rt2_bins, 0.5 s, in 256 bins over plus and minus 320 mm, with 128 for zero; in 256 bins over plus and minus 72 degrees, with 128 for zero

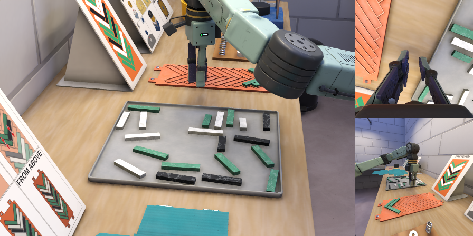R 693 -100 64, -1 0 -100, -33 94 0, 21. Base. Camera 563 1111 586, 13 -88 -46, -99 -15 1

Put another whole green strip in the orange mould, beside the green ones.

0 160 157 121 127 128 93 211 128 128 128
